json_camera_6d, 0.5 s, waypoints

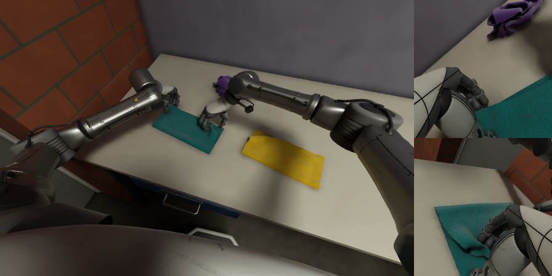R 32 -49 751, 0 58 82, -99 11 -8, 43, tips 14 21 134, 25 81 135, 7 81 135, -12 81 131. L -165 -147 819, -1 59 81, -40 74 -55, 43, tips 14 -21 134, 25 -80 135, 7 -81 135, -11 -81 131. Base. Head 12 55. Camera 1437, 0 -57 -82
{"right": {"position": [0.032, -0.049, 0.751], "rotation": [0.140, 0.809, -0.571, -0.990, 0.115, -0.080], "gripper": 0.043, "thumb": [0.014, 0.021, 0.134], "index": [0.025, 0.081, 0.135], "middle": [0.007, 0.081, 0.135], "ring": [-0.012, 0.081, 0.131]}, "left": {"position": [-0.165, -0.147, 0.819], "rotation": [0.916, 0.329, -0.231, -0.401, 0.735, -0.546], "gripper": 0.043, "thumb": [0.014, -0.021, 0.134], "index": [0.025, -0.080, 0.135], "middle": [0.007, -0.081, 0.135], "ring": [-0.011, -0.081, 0.131]}, "base": [0.000, 0.000, 0.000], "head": [0.208, 0.961]}

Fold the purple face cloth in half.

{"right": {"position": [0.033, -0.057, 0.738], "rotation": [0.140, 0.809, -0.571, -0.990, 0.115, -0.080], "gripper": 0.045, "thumb": [0.013, 0.021, 0.134], "index": [0.025, 0.081, 0.135], "middle": [0.007, 0.081, 0.135], "ring": [-0.012, 0.081, 0.131]}, "left": {"position": [-0.165, -0.156, 0.807], "rotation": [0.916, 0.328, -0.231, -0.401, 0.736, -0.546], "gripper": 0.045, "thumb": [0.014, -0.021, 0.134], "index": [0.025, -0.081, 0.135], "middle": [0.007, -0.081, 0.135], "ring": [-0.011, -0.081, 0.131]}, "base": [0.000, 0.000, 0.000], "head": [0.206, 0.961]}
